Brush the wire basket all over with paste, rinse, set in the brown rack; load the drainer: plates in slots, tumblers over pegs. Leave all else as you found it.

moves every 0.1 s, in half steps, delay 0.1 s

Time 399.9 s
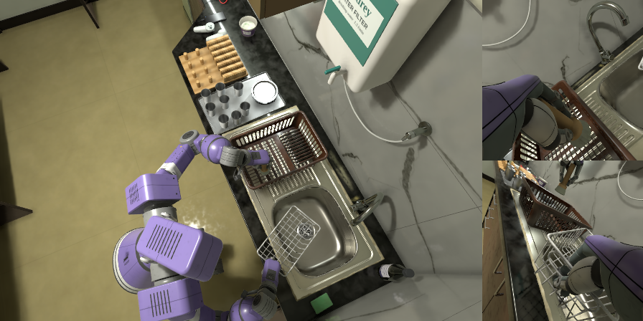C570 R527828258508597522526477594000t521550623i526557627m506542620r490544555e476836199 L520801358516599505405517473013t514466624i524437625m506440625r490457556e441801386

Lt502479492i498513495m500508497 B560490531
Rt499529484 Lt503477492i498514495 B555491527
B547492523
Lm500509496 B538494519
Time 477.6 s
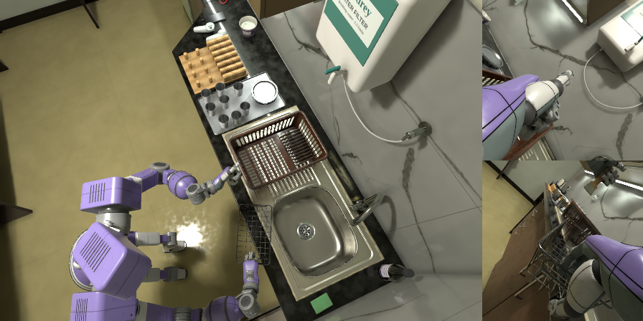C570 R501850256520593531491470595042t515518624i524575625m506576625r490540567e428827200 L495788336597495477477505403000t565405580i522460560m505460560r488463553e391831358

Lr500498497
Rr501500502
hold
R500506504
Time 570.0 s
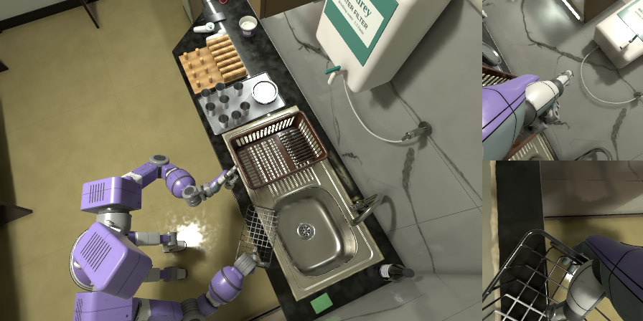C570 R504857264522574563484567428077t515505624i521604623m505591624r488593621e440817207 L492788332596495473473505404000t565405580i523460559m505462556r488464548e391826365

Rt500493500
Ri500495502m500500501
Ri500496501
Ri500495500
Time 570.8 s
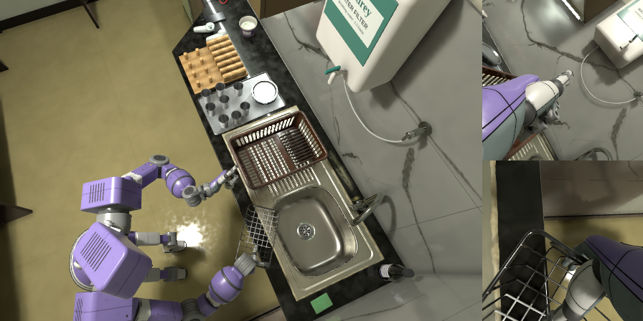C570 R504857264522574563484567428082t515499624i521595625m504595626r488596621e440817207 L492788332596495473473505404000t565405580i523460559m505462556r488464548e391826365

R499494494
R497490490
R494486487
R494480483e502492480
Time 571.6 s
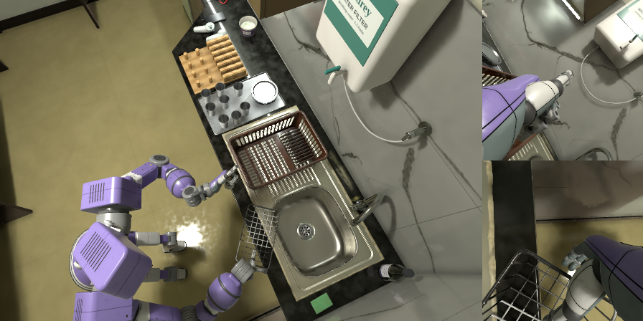C570 R501847256523574563484567428082t515499624i521595625m504595626r488596621e439815199 L492788332596495473473505404000t565405580i523460559m505462556r488464548e391826365

R490464467
R493474477
R497486490
hold
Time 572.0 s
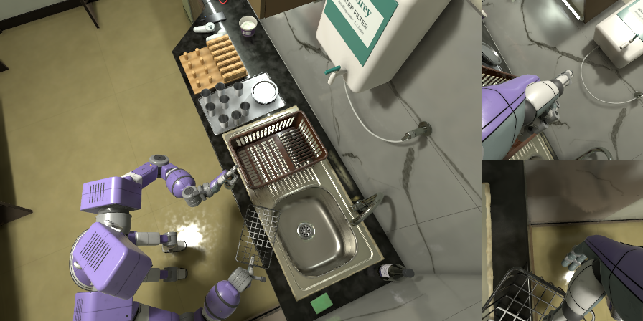C570 R499842251522574563484567428082t515499624i521595625m504595626r488596621e438814195 L492788332596495473473505404000t565405580i523460559m505462556r488464548e390826365

R500500500
hold
L500500500
Rt500499500i501502501r500498500
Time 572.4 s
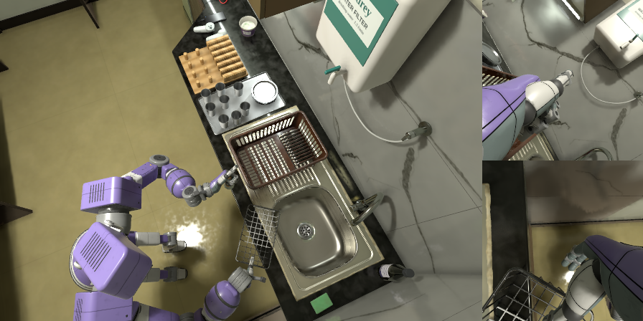C570 R499842251522574563484567428082t515499624i521595625m504595626r488596621e438814195 L492788332596495473473505404000t565405580i523460559m505462556r488464548e391826365

Rt500495500i502505500m500503500r500481498
Rt500492499i502505500m501507500r500459484
Rt500491499i502508499m502510500r501450460
Rm502508500r502463449
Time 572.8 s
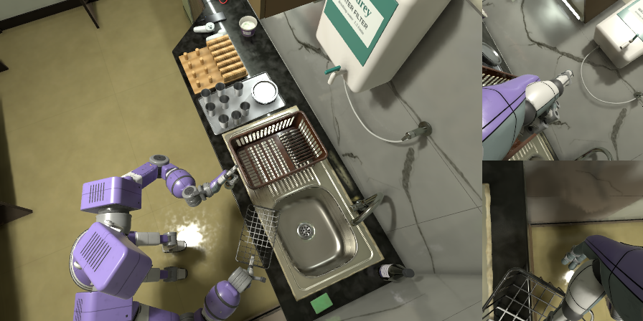C570 R499842251522574563484567428095t515491624i523602625m505602626r488556605e438814195 L492788332596495473473505404000t565405580i523460559m505462556r488464548e390826365

Rr502484461
hold
hold
hold
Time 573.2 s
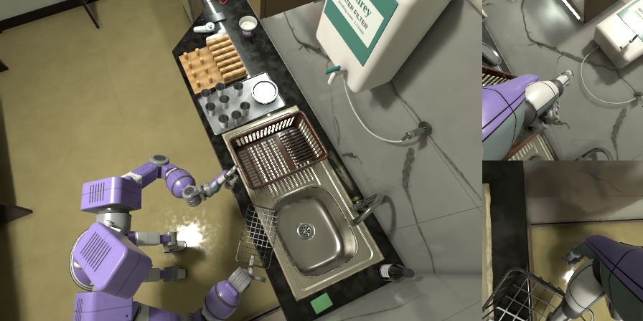C570 R499842251522574563484567428096t515488623i523606624m506606626r490540567e438814195 L492788332596495473473505404000t565405580i523460559m505462556r488464548e390826365

hold
hold
hold
hold
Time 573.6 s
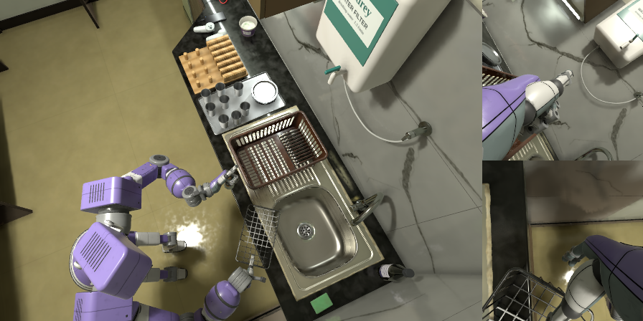C570 R499842251522574563484567428096t515488623i523606624m506606626r490540566e438814195 L492788332596495473473505404000t565405580i523460559m505462556r488464548e390826365

hold
hold
hold
hold
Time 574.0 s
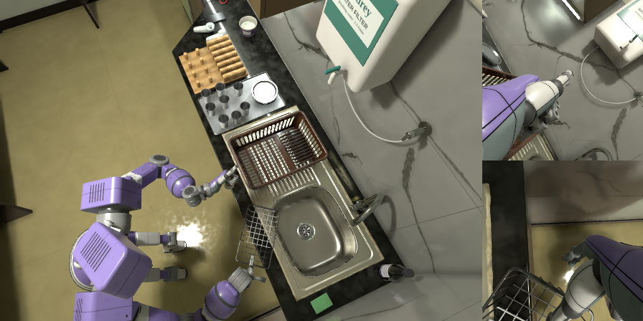C570 R499842251522574563484567428096t515488623i523606624m506606626r490540566e438814195 L492788332596495473473505404000t565405580i523460559m505462556r488464548e390826365

hold
hold
hold
hold
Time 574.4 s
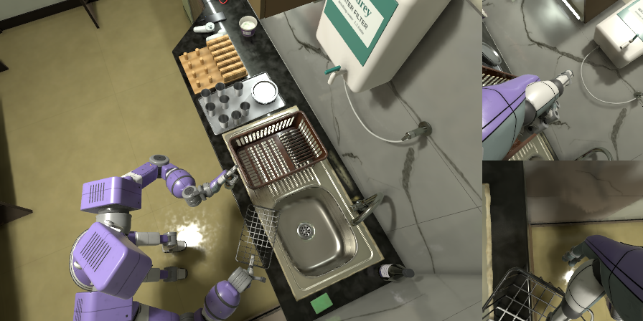C570 R499842251522574563484567428096t515488623i523606624m506606626r490540566e438814195 L492788332596495473473505404000t565405580i523460559m505462556r488464548e390826365

hold
hold
hold
hold
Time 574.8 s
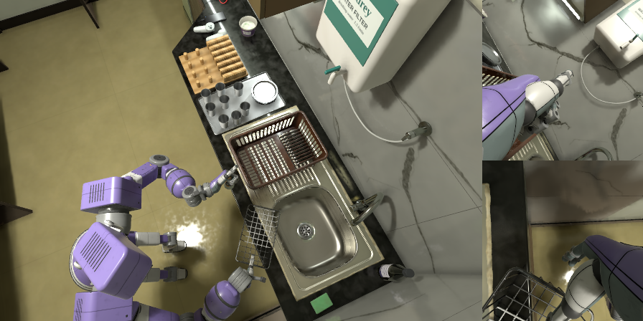C570 R499842251522574563484567428096t515488623i523606624m506606626r490540566e438814195 L492788332596495473473505404000t565405580i523460559m505462556r488464548e390826365

hold
hold
hold
R500496498502494500500t500506501i500495501m500498499
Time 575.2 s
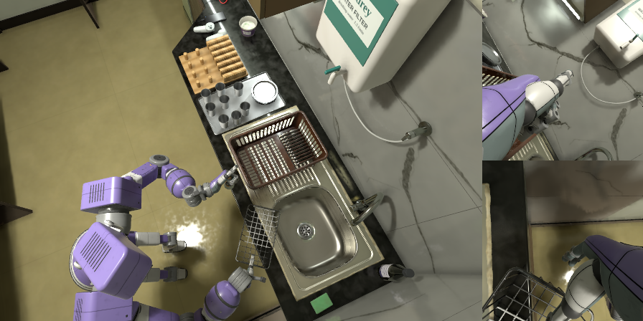C570 R499842251522574563484567428096t515488623i523606624m506606626r490540566e438814195 L492788332596495473473505404000t565405580i523460559m505462556r488464548e390826365

R500492498502484498500t500511501i500490501m500493499
R501488496503474496500t500515501i500486501m500489500
R501484494505466495500t500513500i500488500m500487500
R501482494507462495500t500512500i500489500m500487501
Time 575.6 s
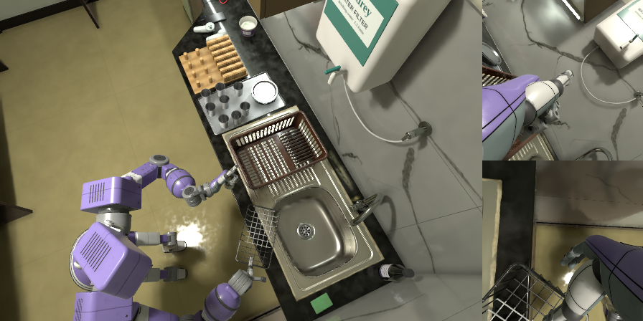C570 R499839250512572568498569428075t515503625i523592626m506596625r490540566e438812192 L492788332596495473473505404000t565405580i523460559m505462556r488464548e390826365

R501482494507462493500t500513500i500489500m500488500
R501484496505462493500t500515500i500489500m500488500
R501486496505462493500i500489500m500488500
R501488496505462493500t500503500i500495500m500488500e502484482
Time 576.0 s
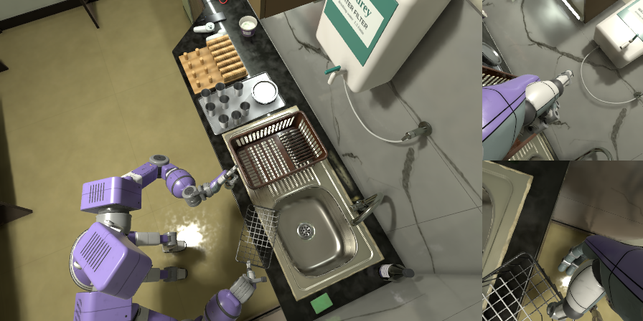C570 R498836249495569573522572434046t515518625i523578626m506580625r490540566e438810189 L492788332596495473473505404000t565405580i523460559m505462556r488464548e390826365

R501490496505464491500t500502500i500495500m500495500
R502488498505462491500t500498500i500499500m500499500
R502490500505462491500t500508499i500495499m500498499r500501499
R502492500505462489500t500501500i500498500m500498500
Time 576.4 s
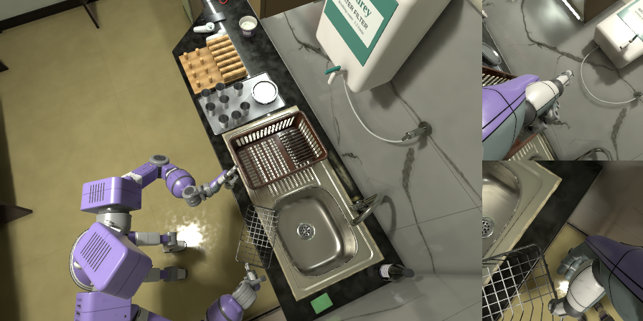C570 R498833249479567571544572446039t515520624i523574625m506575625r490540566e439807186 L492788332596495473473505404000t565405580i523460559m505462556r488464548e390826365

R500492498505464489500t500506499i500496499m500496499r500500499
R500492500505464489500t501513497i500493499m500493498r500500497
R502494500505462489500t500499500i501500500m500500501r500500501
R502496502505462489500m500502501r500500501
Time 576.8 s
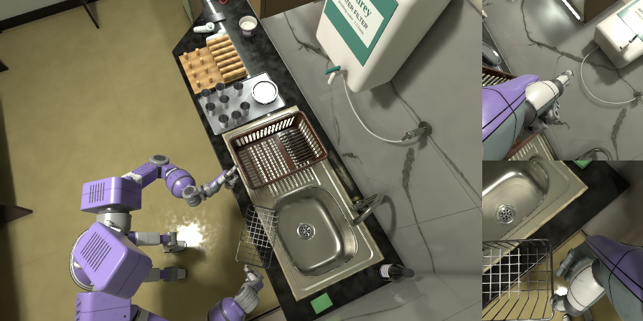C570 R498832248465567566562569463023t516530623i523568624m506569624r490540564e439806185 L492788332596495473473505404000t565405580i523460559m505462556r488464548e391826365

R500494502505464489500i500504501
R500496502503464488500
R500496502503462488500
R500496504503462488500
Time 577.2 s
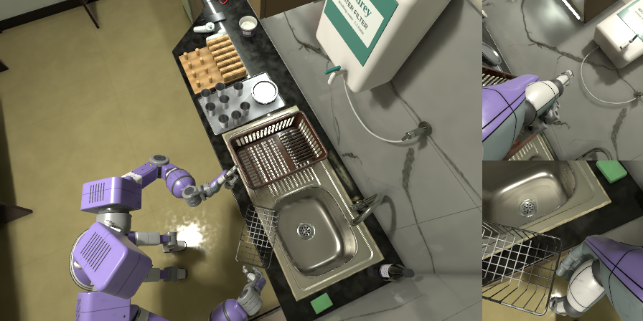C570 R497831248454569556575564484035t515522624i523572625m506573625r490540566e440805186 L492788332596495473473505404000t565405580i523460559m505462556r488464548e391826365

R501496506503464488500
R501498506502464486500
R501498506502464486500
R501498506500464486500
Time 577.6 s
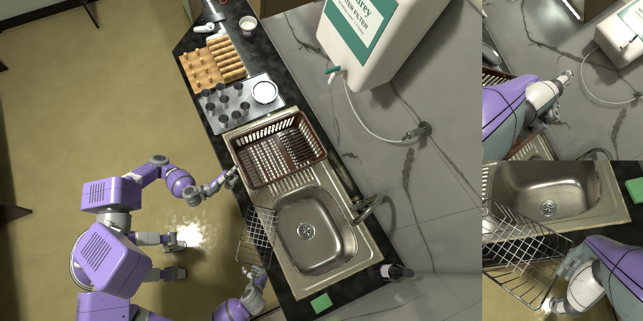C570 R497830249447573543583556507035t515522624i523572625m506573625r490540566e442804187 L492788332596495473473505404000t565405580i523460559m505462556r488464548e391826365

R499500506500464486500
R499500506500464484500
R499500506500464484500
R499500508500464486500
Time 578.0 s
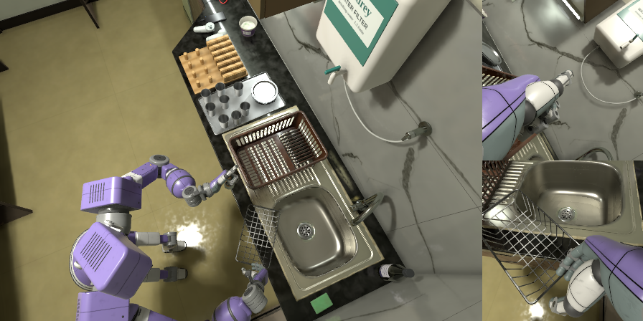C570 R497830250446579528584546530035t515522624i523572625m506573625r490540566e443803189 L492788332596495473473505404000t565405580i523460559m505462556r488464548e391826365

R499500508500466486500
R499500508498466484500
R499500508498464482500
R499502510498464482500
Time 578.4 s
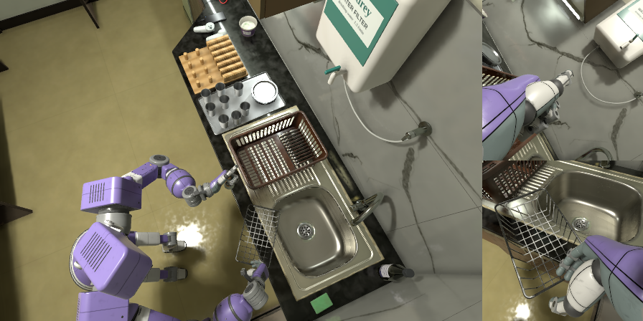C570 R497831251450586514578537551035t515522624i523572625m506573625r490540566e444802191 L492788332596495473473505404000t565405580i523460559m505462556r488464548e391826365

R499502510498466482500
R499502510498466482500
R497502510498466482500
R497502510498466482500
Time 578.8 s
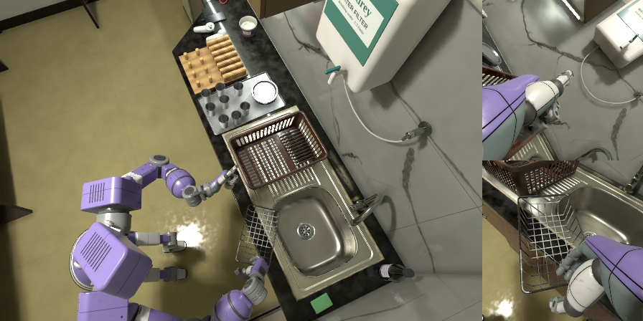C570 R497832253460592500566528569035t515522624i523572625m506573625r490540566e445801192 L492788332596495473473505404000t565405580i523460559m505462556r488464548e391826365

R497502512498466480500e502494500
R499504512498466480500
R499504510498466480500
R497504512496466480500
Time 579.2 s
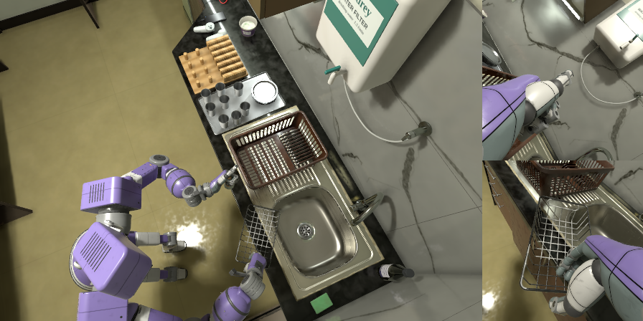C570 R498832255476596490550521584035t515522624i523572625m506573625r490540566e445801192 L492788332596495473473505404000t565405580i523460559m505462556r488464548e390826365

R497502512496468480500
R497502512496468480500
R499504510496470480500
R499504508498474484500
